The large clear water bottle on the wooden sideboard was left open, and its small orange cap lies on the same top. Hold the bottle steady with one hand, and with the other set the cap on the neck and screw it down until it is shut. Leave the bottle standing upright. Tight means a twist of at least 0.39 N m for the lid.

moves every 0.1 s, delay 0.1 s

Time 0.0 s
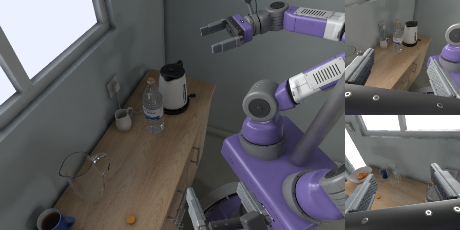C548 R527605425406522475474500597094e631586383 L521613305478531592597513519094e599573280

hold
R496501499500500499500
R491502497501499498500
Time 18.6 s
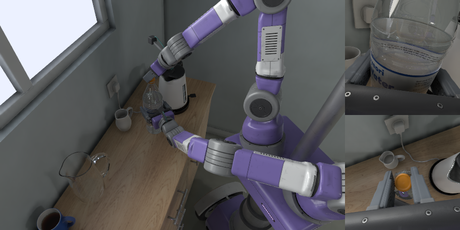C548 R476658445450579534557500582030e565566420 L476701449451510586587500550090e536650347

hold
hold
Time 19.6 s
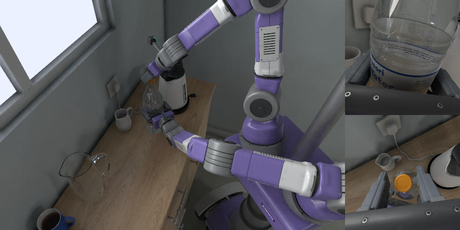C548 R476659445454581536561499579048e564567421 L476701449450510586587500550090e536650347

R501503499492496488500
R502503498491495487500
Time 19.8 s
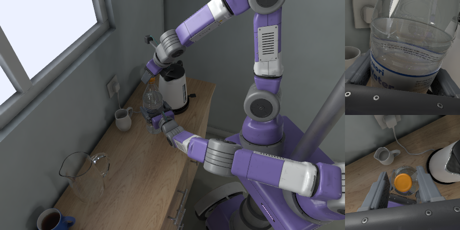C548 R476659445460587530559499581048e563567421 L476701449450511586587500550090e536650347

R502502497491494486500
R502502498491494486500
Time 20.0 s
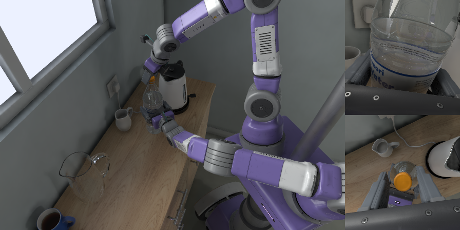C548 R476660444468592523556498583048e560568423 L476701449450511586587500550090e536650347

R501502498491495487500
R502502498491495487500
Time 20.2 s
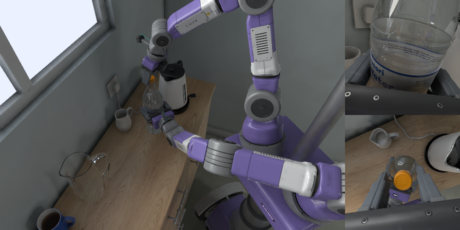C548 R477660444477596516552498586048e557569424 L476701449450511586587500550090e536650347

R502501498491495487500
R502501498492495487500
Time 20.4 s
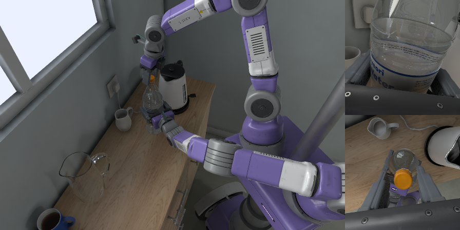C548 R477660444486599509548499588048e553570425 L476701449450511586587500550090e536650347

R502501499493496489500
R501501499496483492500
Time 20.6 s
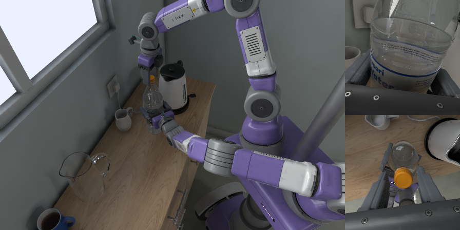C548 R478661443495600503545499589048e549572426 L476701449450511586587500550090e536650347

R501500500499462496500
R500500500500449499500
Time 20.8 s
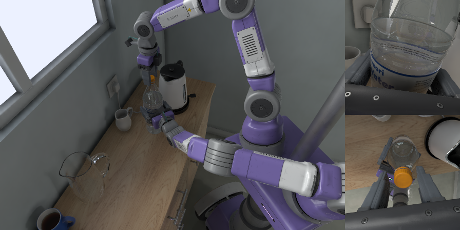C548 R478661443500600500529500596048e546574427 L476701449450511586587500550090e536650346

R500500500500445500500
R500500500499445500500
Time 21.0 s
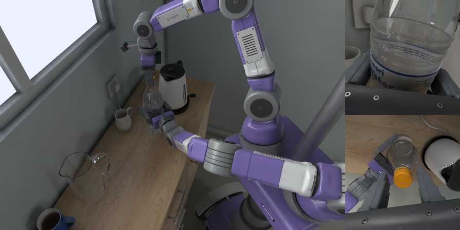C548 R478661443500600500479500598048e546574428 L476701449450511586587500550090e536650347

R500500500499445500500
R500500500500444500500
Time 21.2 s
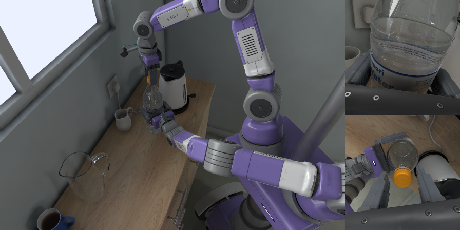C548 R478661443500600500450500587048e546574428 L476701449450511586587500550090e536650347

R500500500500444500500
R500500501500445500500
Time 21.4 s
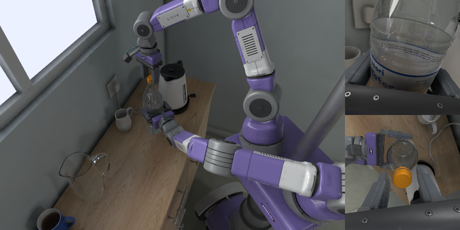C548 R478661443500600500414500550048e546574428 L476701449450511586587500550090e536650347

R500500500500445500500
R500500500500444500500
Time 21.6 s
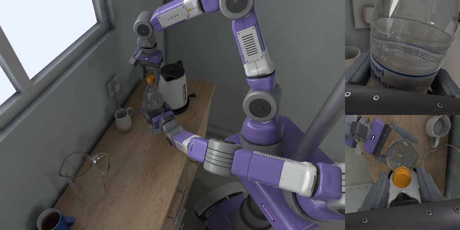C548 R478661443500600500401500512048e546574428 L476701449450511586587500550090e536650347

R500500500500444500500
R500500500500445500500
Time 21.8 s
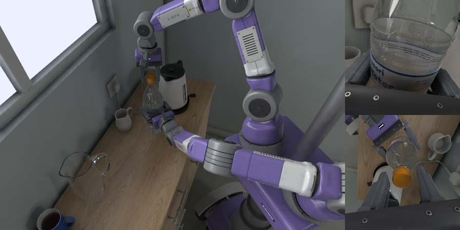C548 R478661443500600500402500480048e546574429 L476701449450511586587500550090e536650347

R500500500500445500500
R500500500500459500500
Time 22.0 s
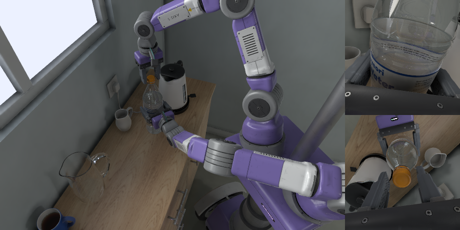C548 R478661443500600500425500434048e547574429 L476701449450511586587500550090e536650347

R500500501500481499500
hold
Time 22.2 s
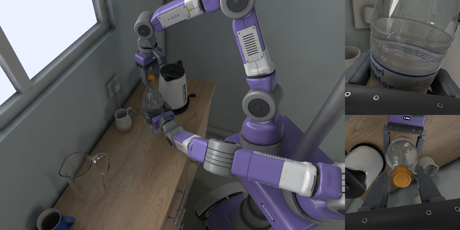C548 R478661443500600500436500423048e546575429 L476701449450511586587500550090e536650347

hold
R500501499500500500460
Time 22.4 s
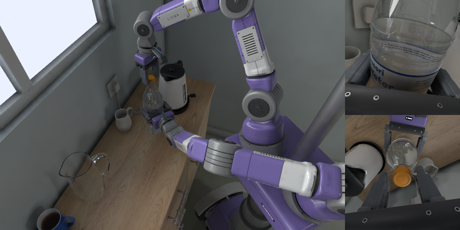C548 R478660443500600500437500423048e546575429 L476701449450511586587500550090e536650347

R500501499500500500460
R500500500500500500460
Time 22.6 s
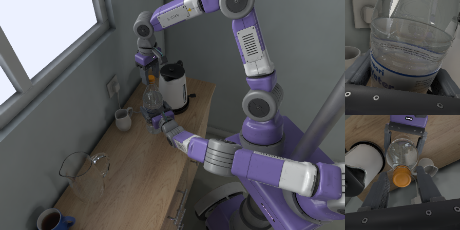C548 R478661443500600500437500423048e546575429 L476701449450511586587500550090e536650347

hold
hold
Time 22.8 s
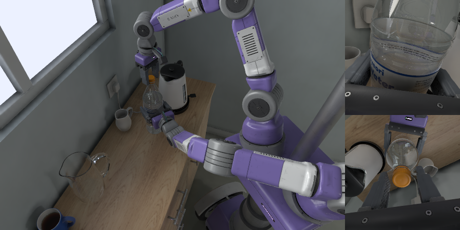C548 R478661443500600500437501422033e546575429 L476701449450511586587500550090e536650347

R500500500500500500467
hold
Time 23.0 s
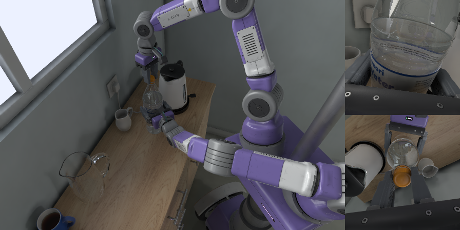C548 R478661443500600500437501423030e546575429 L476701449450511586587500550090e536650346

R500500499500514500500
R500500500500535500500
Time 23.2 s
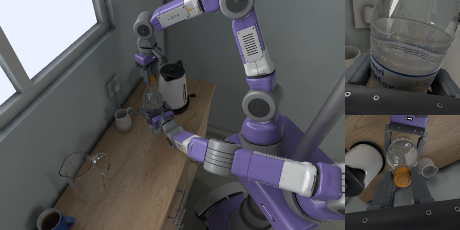C548 R478661443500600500435500424030e546575429 L476701449450511586587500550090e536650346

R499500500500549501500
R499501500500552501500
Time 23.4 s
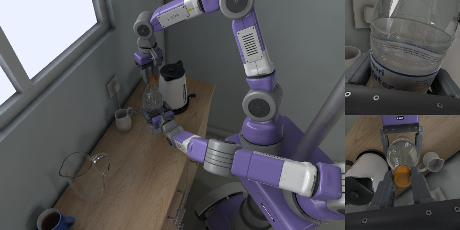C548 R478661443500600500410500457030e546575429 L476701449450511586587499550090e536650346

R499501499500552500500
R499501500500553501500
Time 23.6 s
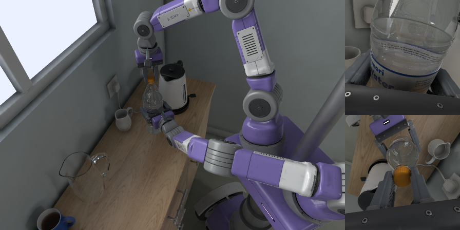C548 R478661443501600500400501494030e546575429 L476701448450510586587499550090e536650346

R499501500500553501500
R500501500500553500500
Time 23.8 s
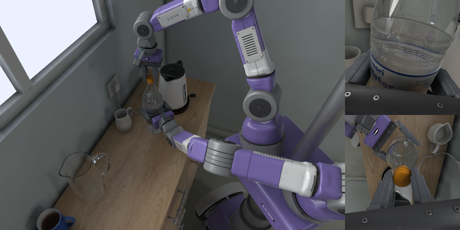C548 R478661443500600500403500524030e546574428 L476701448450511586587499550090e536650346

R499501500500553500500
R499501499501553501500
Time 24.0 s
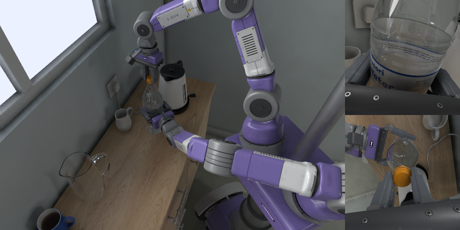C548 R478661443500600500426501567030e546574428 L475701449450511586587499550090e536650346

R499501500501553500500
R499501500500553500500
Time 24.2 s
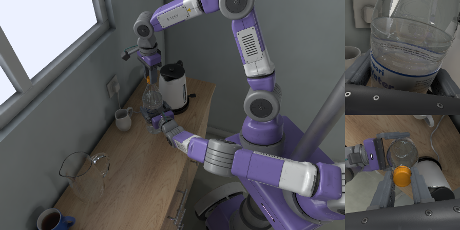C548 R478661443500600500457500590030e546574428 L475701448450511586587499550090e536650346

R499501500500553500500
R500501500501552500500
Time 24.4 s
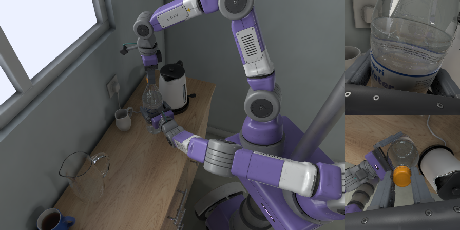C548 R478661443500600500486501599030e546574428 L475701449450511586587499550090e536650347

R500501500501552500500
R500501500501553500500
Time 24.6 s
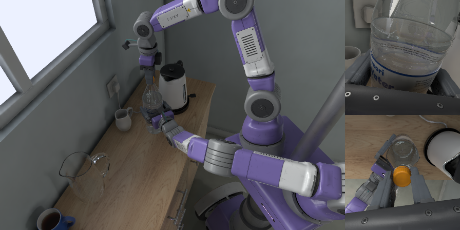C548 R478661443500600500524500597030e546574427 L475701449450511586587499550090e536650346

R499501501501553500500
R499501500500553500500
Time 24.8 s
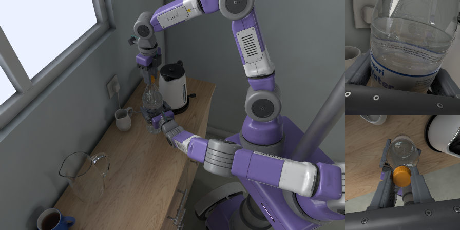C548 R478661443500600500567500574030e546574427 L475701449450511586587499550090e536650347

R499501501500553500500
R500501500500553500500
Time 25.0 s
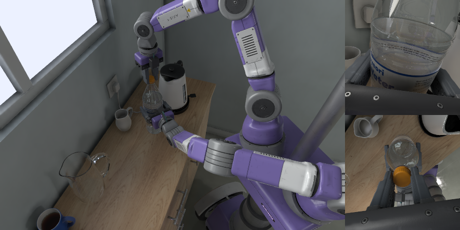C548 R478661443500600500586500551030e546574427 L475701449450511586587499550090e536650347

R500501500500553500500
R500501500500553499500
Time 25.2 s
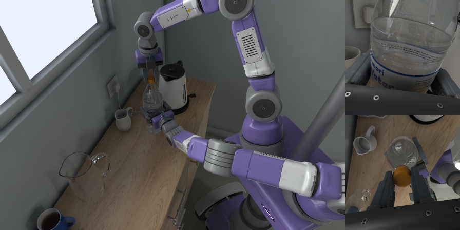C548 R478661443500600500599500514030e546574427 L476701449450511586587500550090e536650347

R499501501500546499500
R499501500500537500500
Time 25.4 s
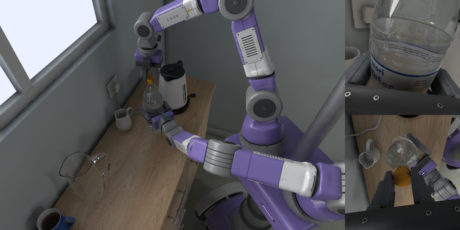C548 R478661443500600500597500478030e545574426 L476701448452511587587500549090e536650346

R500501500500525500500
hold
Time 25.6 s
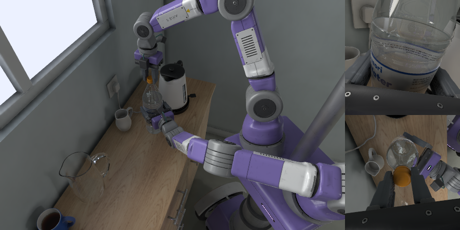C548 R478661443500600500590500457030e545574426 L476701448452511587588500548089e536650346

hold
R501501500500503500539 L499500501500498500510
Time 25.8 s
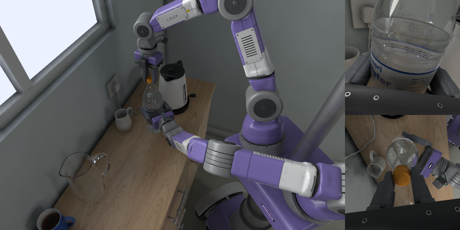C548 R478661443500600500588500453030e545574426 L476701448452511587588500548089e536650346

hold
hold
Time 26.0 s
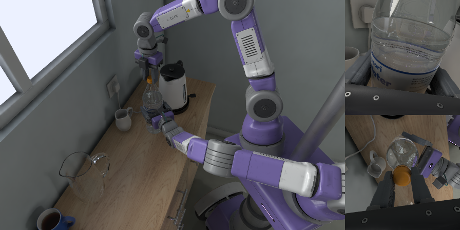C548 R478661443500600501588500453030e545574426 L476701448453511587588500548089e536650346

R500500501
hold
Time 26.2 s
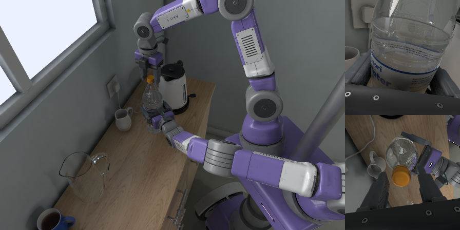C548 R478661443500600500587500451065e545574426 L476701449451511587587500549094e536650346

hold
hold
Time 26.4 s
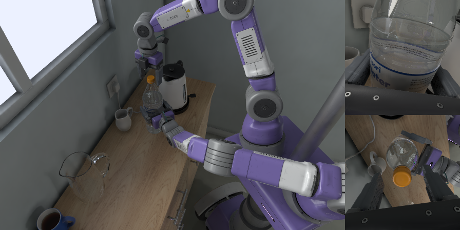C548 R478661443500600500587500451070e545574426 L476701449451511587587500549094e536650347

R500498500 L500500498
R500494500 L502500495
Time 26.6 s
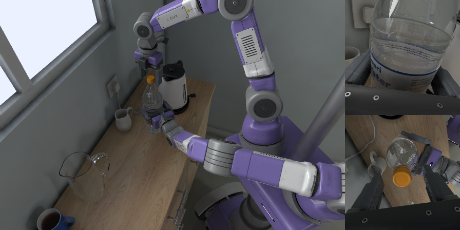C548 R478661443500600500587500451070e545574426 L476701449451511586587500549094e536650346

R501489499500500501500 L505500488
R503484498501500502500 L509500482
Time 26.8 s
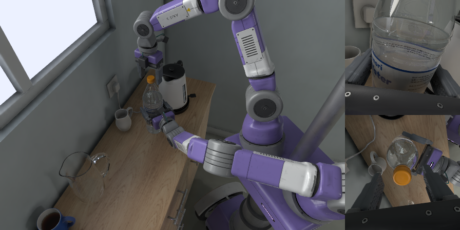C548 R478660443500600500587500451070e546574426 L477701447451511586587500549094e536650346

R507481496502500505500 L513500477
R511480494504500509500 L516500473
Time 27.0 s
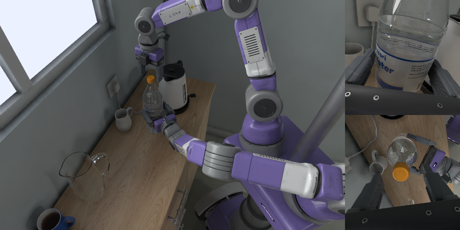C548 R479656443498600501587503451070e548572426 L479701443451511586587500550094e534647342

R515481493506500512500 L518500469
R518484491507500514500e548487488 L519500466e495484475
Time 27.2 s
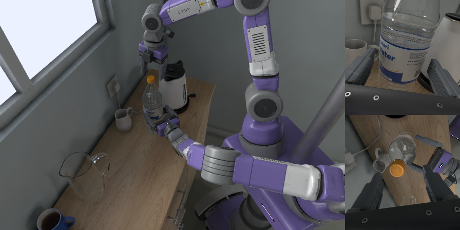C548 R481652442490599505586511451070e555570425 L483701437451511586587500550094e533644337

R520486490508500515500e550489484 L518500466
R520486491508500516500 L517500468
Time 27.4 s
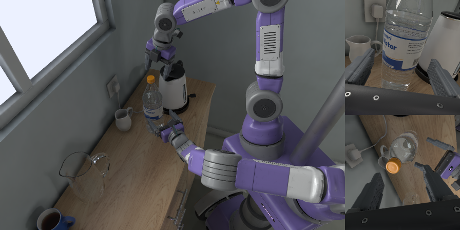C548 R486648440479597510584524452070e565567422 L487701429450511586587500550094e532641331

R518487491507500515500 L514500475
R516488492506500513500 L510500484
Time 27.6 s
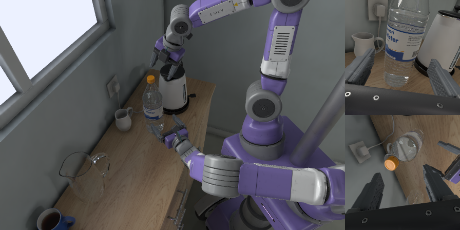C548 R490645438467593516581537454070e576565419 L491701422450511586587500550094e531638326

R512491494505500509500 L505500492
R508495496503500506500
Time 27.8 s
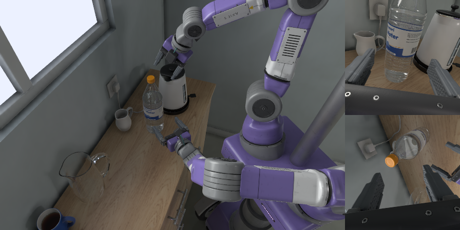C548 R493643436458589519577546455070e586565415 L492701420451511586587500550094e531637323

R504498498502500503500
hold
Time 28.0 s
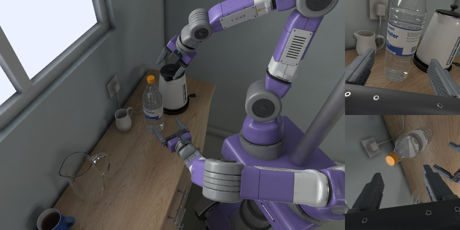C548 R495642435455587521575550456070e590565413 L493701419451511586587500550094e531637322

hold
hold
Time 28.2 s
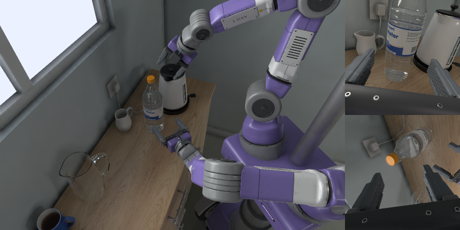C548 R495642435455587522575550457070e591565413 L493701419451511586587500550094e531637322

hold
hold
